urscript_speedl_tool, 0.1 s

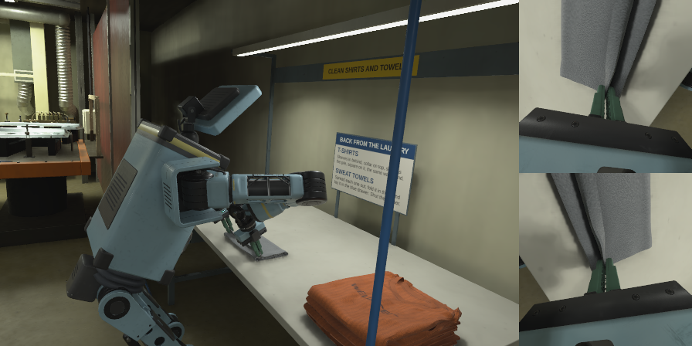R 28 569 1284, 37 90 22, 78 -43 45, 4. L -101 566 1501, 38 90 21, -78 43 -45, 5. Base. Camera 1404, 1 20 98, 100 -6 0

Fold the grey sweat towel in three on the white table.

speedl(in_tool([0.000, -0.003, 0.005, 0.00, 0.00, 0.00]), a=5) # right
rq_move(255) # right
speedl(in_tool([0.000, 0.000, 0.000, -0.03, 0.00, 0.00]), a=5) # left
rq_move(240) # left
set_base([0.000, 0.000, 0.00])
